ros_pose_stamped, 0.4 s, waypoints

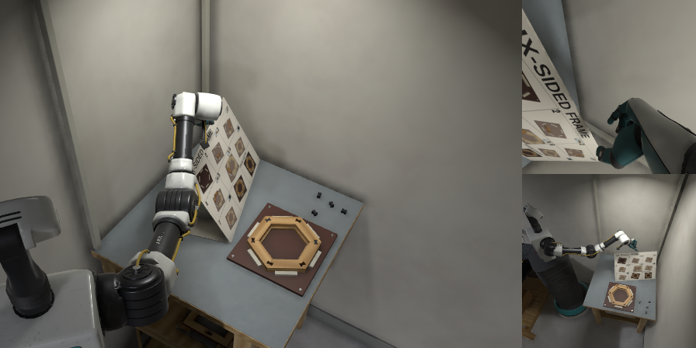R 705 -463 307, 50 -53 -68, 50 82 -27, 28, tips 15 17 124, 15 77 125, 6 43 74, -10 40 66, -22 39 60. Base. Camera -589 -177 1390, 67 -26 -70, -29 -95 7
pose: {position: {x: 0.7051, y: -0.4635, z: 0.3074}, orientation: {x: 0.196, y: 0.895, z: -0.225, w: 0.331}}
gripper: {position: 0.0277}
thumb: {thumb_x: 0.0148, thumb_y: 0.0174, thumb_z: 0.1244}
index: {index_x: 0.0146, index_y: 0.0769, index_z: 0.1254}
middle: {middle_x: 0.0061, middle_y: 0.0435, middle_z: 0.0744}
ring: {ring_x: -0.0102, ring_y: 0.0400, ring_z: 0.0662}
little: {little_x: -0.0217, little_y: 0.0387, little_z: 0.0598}
base: {forward: 0.0000, left: 0.0000, turn_left: 0.000}

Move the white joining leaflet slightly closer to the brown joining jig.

pose: {position: {x: 0.6946, y: -0.4772, z: 0.2566}, orientation: {x: 0.187, y: 0.897, z: -0.223, w: 0.331}}
thumb: {thumb_x: 0.0148, thumb_y: 0.0172, thumb_z: 0.1244}
index: {index_x: 0.0146, index_y: 0.0765, index_z: 0.1254}
middle: {middle_x: 0.0062, middle_y: 0.0435, middle_z: 0.0739}
ring: {ring_x: -0.0102, ring_y: 0.0399, ring_z: 0.0662}
little: {little_x: -0.0215, little_y: 0.0387, little_z: 0.0598}
base: {forward: -0.0001, left: -0.0001, turn_left: 0.000}
